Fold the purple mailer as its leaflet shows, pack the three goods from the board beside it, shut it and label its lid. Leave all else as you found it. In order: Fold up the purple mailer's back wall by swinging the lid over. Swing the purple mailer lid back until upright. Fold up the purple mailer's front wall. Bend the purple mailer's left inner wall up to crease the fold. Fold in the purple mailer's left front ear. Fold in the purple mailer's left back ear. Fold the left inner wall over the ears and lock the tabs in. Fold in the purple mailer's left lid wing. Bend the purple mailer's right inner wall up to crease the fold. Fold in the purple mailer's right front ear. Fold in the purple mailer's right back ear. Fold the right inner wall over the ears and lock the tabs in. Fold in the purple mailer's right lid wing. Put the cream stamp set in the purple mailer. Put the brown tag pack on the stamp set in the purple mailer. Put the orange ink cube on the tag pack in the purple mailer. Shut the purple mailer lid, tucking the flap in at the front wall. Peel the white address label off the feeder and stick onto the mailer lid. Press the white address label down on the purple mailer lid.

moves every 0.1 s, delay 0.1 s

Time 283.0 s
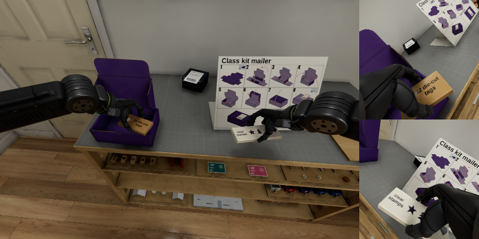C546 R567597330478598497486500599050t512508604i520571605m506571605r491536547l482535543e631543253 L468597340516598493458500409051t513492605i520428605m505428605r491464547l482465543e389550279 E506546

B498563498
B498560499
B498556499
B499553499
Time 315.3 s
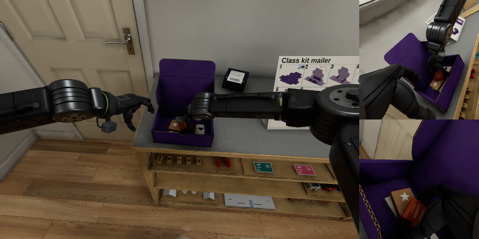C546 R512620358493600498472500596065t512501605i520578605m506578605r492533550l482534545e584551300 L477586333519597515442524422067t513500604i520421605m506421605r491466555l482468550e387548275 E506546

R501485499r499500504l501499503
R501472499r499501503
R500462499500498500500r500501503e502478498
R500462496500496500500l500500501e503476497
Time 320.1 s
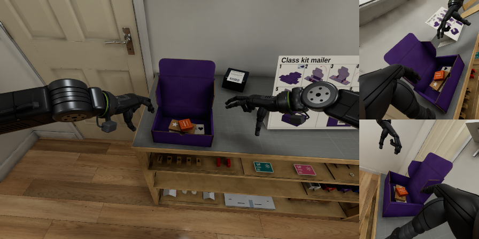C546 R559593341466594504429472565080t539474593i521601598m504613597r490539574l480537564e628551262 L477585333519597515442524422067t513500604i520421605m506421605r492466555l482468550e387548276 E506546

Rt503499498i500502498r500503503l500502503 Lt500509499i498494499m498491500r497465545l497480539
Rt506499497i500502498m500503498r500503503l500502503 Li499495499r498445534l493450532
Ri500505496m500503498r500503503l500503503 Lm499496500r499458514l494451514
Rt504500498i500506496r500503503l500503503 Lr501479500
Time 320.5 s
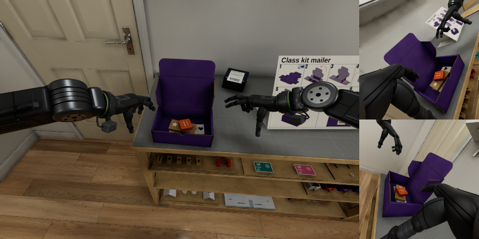C546 R559593341466594504429472565080t544473591i521603596m504619593r490543577l480539568e628551262 L477585333519597515442524422081t513510603i518412604m503412605r489436603l479447590e387548276 E506546

Rt506500497i500506496m500502499r500503503l500503503 Lr500490498l500488495
R500501499500499500500t514502494i501511491m500504498r500509506l499507505 L500498500t500498501i500505501m500503500r500498498l501504501
R501507499502495501500m500504498r500509506l499508505 L503490504498497498500t500492501i500511501m500508500r500506499l501509503
R503514499505490502500t512501493i501507493m500504497r499510506l499508505 L507481509496493495500t500489501i500514501m500512500r500511500l500505502
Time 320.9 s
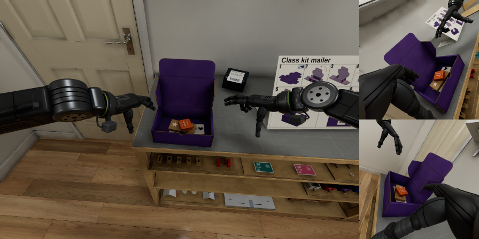C546 R559593341466594503429472565080t554475587i521612590m504623591r490548582l480544573e628551262 L477585333519597515442524422081t513510603i518413605m503411605r489413603l477419589e387548276 E506546

R505522500507485503500t512500490i501504495m500504496r499511505l499509504 L512470515493488492500t500489501i500511500m500512500r500511500l499502500
R506526501509482503500t512499488i501504495r499511504l499509503 L514463520491486491500i500504500m500506500r500505500
R505529501509481504500t511501489r499512503l499510503 L517458523491484490500t500495499i500502500m500505500r500504500
R505530500509480504500t510502491i500504495r499512502l498510502e491522511 L518457525490484489500t500496499
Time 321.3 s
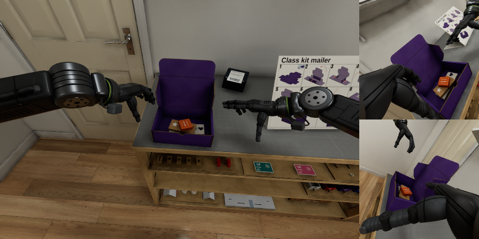C546 R560600341463593504421466552080t571478578i522619584m504628586r489562590l479555579e627557263 L480577338525596511453522414059t513497606i518427606m503424605r490425602l477428593e390545281 E506546

R503530500510480504500t508503493r499513501l498510501 L519456527491483489500i500506500m500504500
R502530501510480504500t507502491i500501498r500513500l498511500 L521456529490484489500t500501500i500501500m500501500e527478526
R498529501509482504500t509501487r500513499l498511499 L524456533491484489500t500498500i500501500m500501500e532478528
R494527501508484503500t508502488r499511499l498511499e482527516 L527458536491485490500t500485498i500506499m500504499e537477528
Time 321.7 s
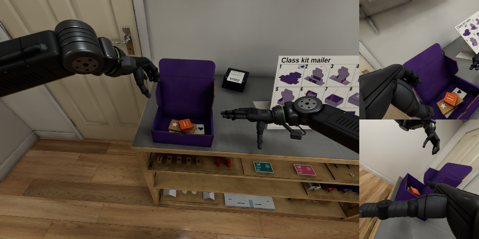C546 R561610342457590505414457528080t583484568i522622580m504628586r488578592l476569581e623565267 L487562347535594505473516405052t513494605i518430606m503428605r490427602l477429593e398539289 E506546

R487522501506488502500t506502490i500502497r499508500l498509499 L529467538494488492500t500501500i500499500m500500499
R479518502504492501500t506502486r499506500l498507499 L529477539497492495500t500503500m500499500l500499500
R466514503t506503486r500505501l499505499 L529488546i500495500
R455512504t505504489r500505501l499505500 L528496553
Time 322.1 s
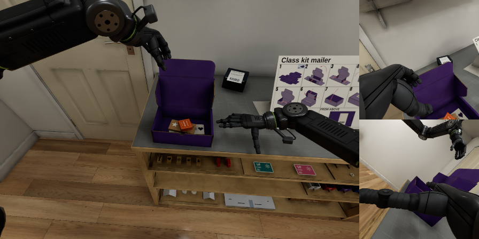C546 R557618342453588505412453510080t593489554i522620582m504628586r487591591l474581580e618573272 L496550360543590503488508401049t513491605i518430606m503429605r490427602l477429593e410532299 E506546

R453509504t504504491r500505500l499504500 L526503560l500498499e552502527
R459506503t504505490r500505500l499504500 L523507563e555505525
R474503501t504505490r499506499l499504499 L517508557e551506520
R487500500t503506488r499506499l499504499 L512508546l500499500
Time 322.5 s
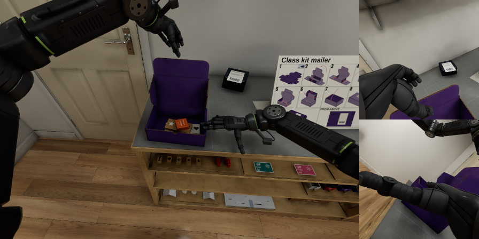C546 R543622344453588505412453509080t599494539i522620582m504628586r487596592l473587580e612577277 L506550379544590502489508401052t513493605i518428605m503428605r490427602l478429593e427532308 E506546

Rt502502490r499506498l499504499 L506505528l500499500
Rt500499492r499506498l499504499 L502503513
Rr500506498l499504499 L499501503501500500500l499498499
Rr500505499l499504498
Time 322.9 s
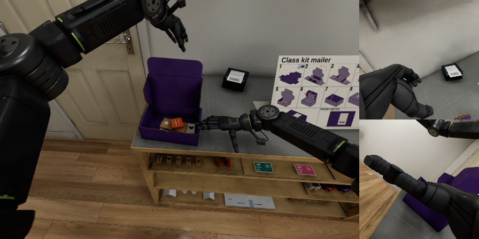C546 R540622344453588505412453509080t603505530i522620582m504628586r486603591l471593578e611577277 L509552391544590503489508401052t513493605i518428605m503428605r490427602l478428593e438534311 E506546

Rl498504498
Rr501503500l498504497 Ll500499500
Rl499504497
Rr500503500l499504497
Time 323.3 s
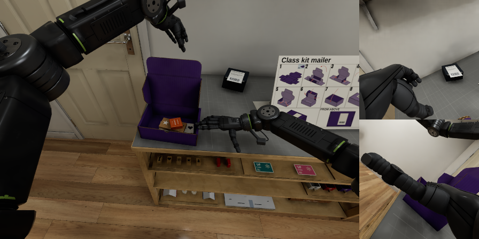C546 R540622344453588505412453509080t602501526i522621582m504628586r487607591l469598576e611577277 L509552391544590503489508401052t513493605i518428605m503428605r490427602l478430593e439534311 E506546

Rr499504498 Ll500498499
R501496499r499505497l499502498 L495499499
R502492499r498506495 L491499500500501500500
R501488499r499505497 L488499501500502500500l500499500
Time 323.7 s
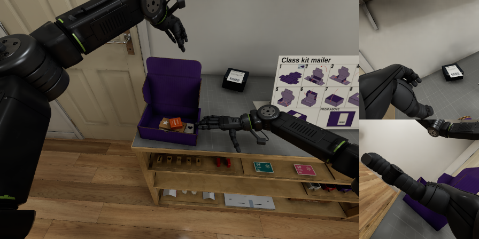C546 R540622344453588505412453509080t602501526i522621582m504628586r486613588l468603572e611577277 L508552392544590503489509401052t513493605i518428605m503428605r490427602l478430593e438534311 E506546

R498486499 L487499501500503500500l500499500
R490489499500502500500r500503498 L487499501500503500500
R481494501500503500500r500504497e495496507 L487500501l499498499
R473498501500504500500r500504497e492498509 L487500501500502500500
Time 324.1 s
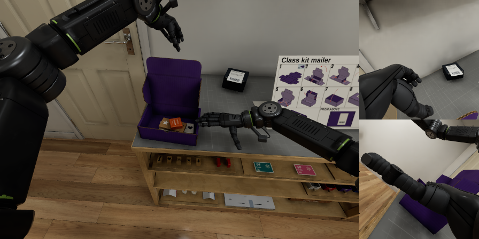C546 R539618344453588505412453510080t602501526i522621581m504628586r485619585l468603571e612575277 L504552392544590502486509401052t513493605i518428605m503428605r490427602l478429593e436535311 E506546

R470499502500504500500r500502498e489499512 L487499501500502500500
R470501501500504500500e489501510 L487499501500503500500l500499500
R475501501500503500500 L488499500l500499500
R483501500 L491499499
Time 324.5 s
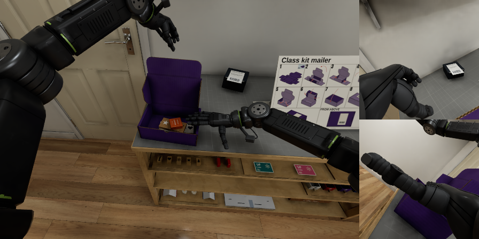C546 R529618345454588507413453514080t602501526i522621581m504628586r485621582l468603571e610575280 L500552393544590500484508402052t513493605i518428605m503428605r490427602l478430593e434536311 E506546

Ll500498499
R497500499501501500500
hold
Ll500499500
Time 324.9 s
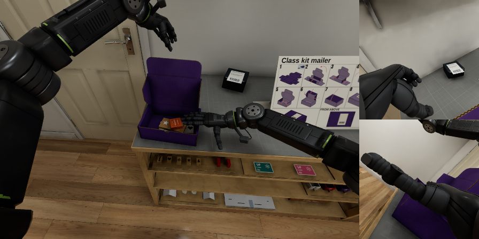C546 R526619346454588508413453515080t602501526i522621581m504628586r485622582l468603571e608575282 L499552393544590500483508402052t513493605i518428605m503428605r490427602l478430593e433536311 E506546

Ll500499500
R500499499
Ll499498499
hold
Ll499496499
hold
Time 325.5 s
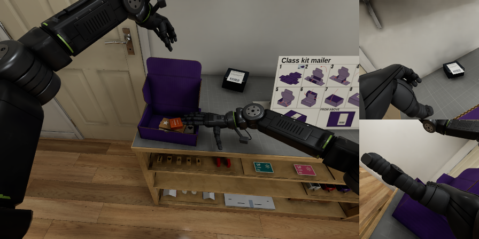C546 R526619345454588508413453515080t602501526i522621581m504628586r485622582l468603571e608575281 L499552393544590500483508402052t513493605i518428605m503428605r490427602l478430593e433536311 E506546

hold
hold
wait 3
R500503499 L500503499
R500507499 L500506499
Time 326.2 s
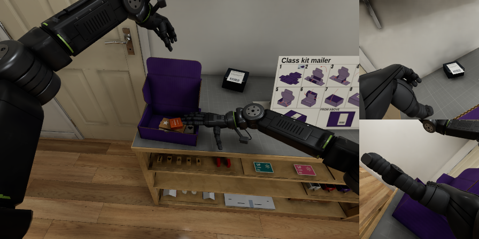C546 R526619346454588509413453515080t602501526i522622580m504628586r485622582l468603571e608575281 L499552393544590500483508402052t513493605i518428605m503428605r490427602l477426592e433536311 E506546

R500510499 L500510499
R499510499 L499511498500501500500
R499511498 L499511498
R499511498 L499511498
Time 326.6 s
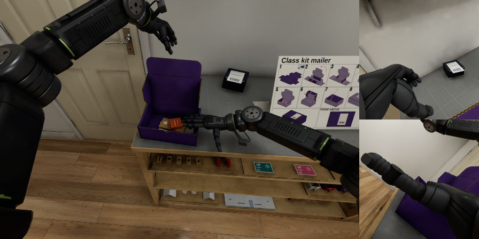C546 R526622346454588508413453515080t602501526i522622580m504628586r485622582l468603571e607577281 L499555393544590500483508402052t513493605i518428605m503428605r490427602l477426592e433538311 E506546

R500511499 L500511498
R500510499 L500511498
R500510499 L500511499
R500510499 L499511497
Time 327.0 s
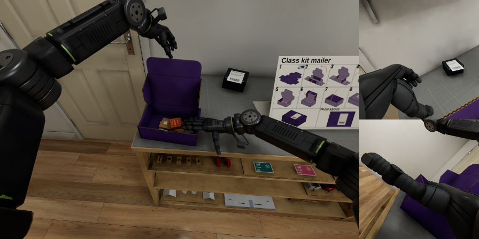C546 R526626345454588508413453515080t602501526i522622580m504628586r485622582l468603571e606579281 L499559393544590500482508402052t513493605i518428605m503428605r490427602l477426592e432540311 E506546

R500510499 L497508485501500499500
R500511499i501502497l499500500 L495504471502500499500e471500489
R500511498i501503495l498500501 L493503460e463497484
Ri502503496l497498503 L492504456502500500500
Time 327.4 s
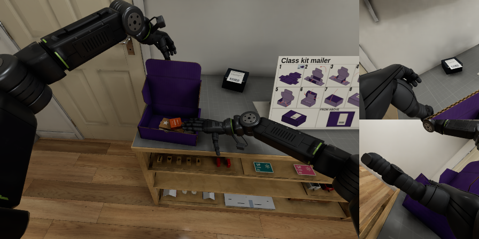C546 R526628346453588509413452515080t602501526i523625576m504628586r485622581l467604570e606581281 L498562388545589501482510402052t513493605i518428605m503428605r490427602l477426592e427541310 E506546

Rm499501500l497496505 L492508456502500500500
Ri502499501r500499501l499492510 L492511456502500500500t500501499
Ri501494508r501499502 L492513456503501499500
Ri499490513m500498503r501499502l502492510 L492516457504501499500t499503499
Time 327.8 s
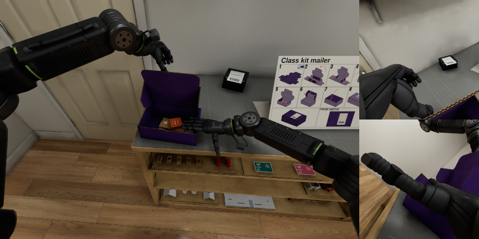C546 R526628347453588511413452514080t602501526i524626574m503631584r485622582l465606568e606582282 L495564373545589504483513402051t513491604i518428605m503428605r490427602l477426592e414541304 E506546

Ri497490512m501500500r501498502l503493508 L493521459507501499500
Ri496490510m501503496l503495506 L494527463510500498500
Ri496492508m502504494r500501499l502499501 L495531469514500497500t499503500
Ri497497503m501502497r500501498l501503496 L497533477517500497500
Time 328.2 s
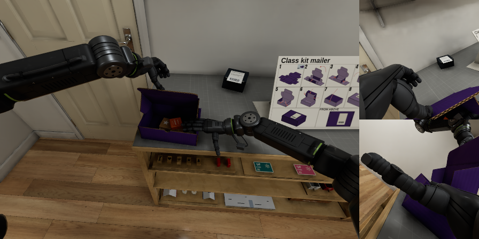C546 R526627347453588511413452514080t602501526i522616586m504632582r486620584l466604571e606582282 L493571360546588513483523404051t513491604i518428605m503428605r490427602l477426592e404545297 E506546

Ri498503497m500499500l500503495 L499531486519501497500t498506501
Ri501507493m499500500l500503495 L501528495520501496500t497509501
Ri503506492m498503496r499501500l499503495 L502522504520501496500t497511500e497528494
Ri504504494m498504493l498503495 L503518509519500496500t497512500
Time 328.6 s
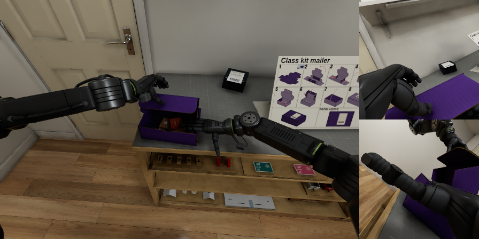C546 R526628347453588510413452515080t602501526i521621581m504631583r486621582l466607566e606582282 L492579356549582530484542411047t514488604i518428605m503428605r490427602l477426592e398555292 E506546

Ri504500500m498504493l499501498 L503512509513500498500
Ri503496506m499503494r500497504l500498503 L502508506507500499500
Ri501495507m500503495r500497503l501495508
Ri498492510m501502496r500498502l502492511
